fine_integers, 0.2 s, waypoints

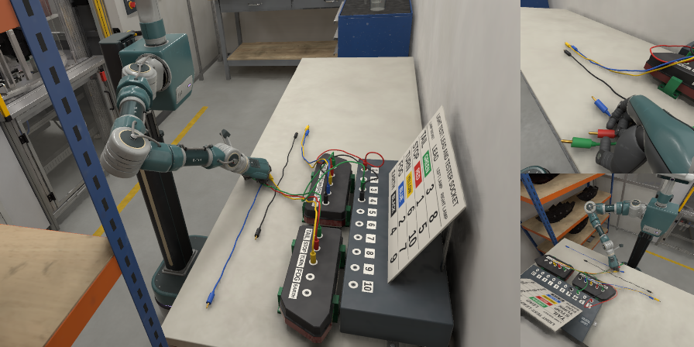R 375 -101 -2, -24 39 -89, 87 50 -1, 5, tips 18 32 106, 18 61 108, 6 43 74, -10 41 66, -21 39 59. Base. Camera 776 -1197 788, -28 79 -55, 96 27 -10
37473,-10112,-223,-13619,-23375,-3144,495,1790,3228,10605,1787,6146,10825,626,4300,7421,-975,4053,6643,-2093,3949,5942,0,0,0

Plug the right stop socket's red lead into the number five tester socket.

37489,-10040,-635,-13618,-23352,-3105,232,1794,3171,10702,1891,5607,10822,639,4350,7394,-984,4085,6674,-2066,3945,5945,3,2,4
